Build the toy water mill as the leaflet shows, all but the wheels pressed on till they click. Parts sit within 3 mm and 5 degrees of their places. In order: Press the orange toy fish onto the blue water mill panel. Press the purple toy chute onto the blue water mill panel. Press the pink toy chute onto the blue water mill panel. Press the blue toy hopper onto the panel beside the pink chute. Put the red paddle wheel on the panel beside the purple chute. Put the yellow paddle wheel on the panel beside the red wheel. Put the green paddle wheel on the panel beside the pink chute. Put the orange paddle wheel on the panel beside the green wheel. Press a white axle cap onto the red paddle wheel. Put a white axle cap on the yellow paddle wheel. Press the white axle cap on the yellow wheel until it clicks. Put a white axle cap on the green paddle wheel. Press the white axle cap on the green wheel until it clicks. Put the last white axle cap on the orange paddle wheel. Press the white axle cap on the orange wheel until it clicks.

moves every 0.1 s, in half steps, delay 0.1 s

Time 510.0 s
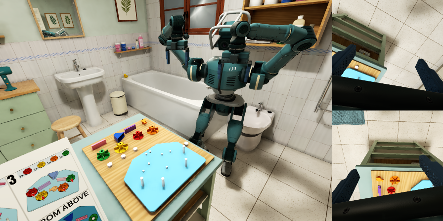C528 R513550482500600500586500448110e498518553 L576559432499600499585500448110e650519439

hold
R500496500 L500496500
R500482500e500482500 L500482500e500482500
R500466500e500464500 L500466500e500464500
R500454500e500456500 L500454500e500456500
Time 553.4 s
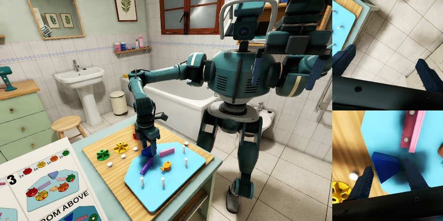C528 R475617378500600500568500427055e459559450 L573537348499600499590500457110e646497363

R472422557500514500500
R457448586500524500500
R450474601500534500500
R447494607500538498500
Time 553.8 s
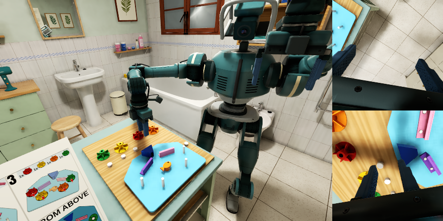C528 R468602391500600500558500418038e457554463 L573537348499600499590500457110e646497363

R447518603500536498500
R452536594500530500500
R467554565502518500500
R482564534502508500500
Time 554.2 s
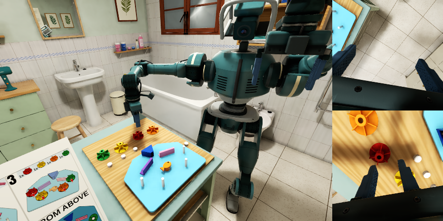C528 R457606413500600499536499407038e460554486 L573537348499600499590500457110e646497363

R493556511
R498540504
R500520500
hold
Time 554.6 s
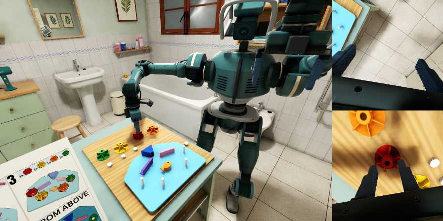C528 R456617416500600500534500406038e462555490 L573537348499600499590500457110e646497363

hold
hold
R500512500500502500500
R498524500
R498526500
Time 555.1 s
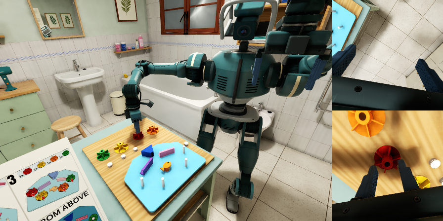C528 R456618415500600500534500406038e462555490 L573537348499600499590500457110e646497363

R500520500500500500462
R502512500
hold
hold
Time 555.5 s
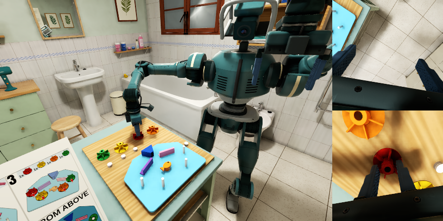C528 R456623415500600500534500406026e461555489 L573537348499600499590500457110e646497363

R500500500
hold
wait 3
R500480500
R501456494
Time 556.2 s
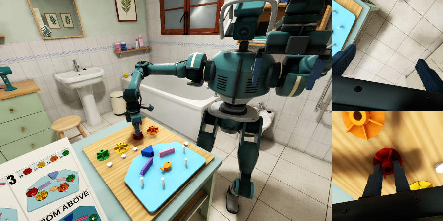C528 R456622415500600500534500406021e461555489 L573537348499600499590500457110e646497363

R505438472
R511430447e483494452
R518440419500502500500e477492425
R520456402500504500500
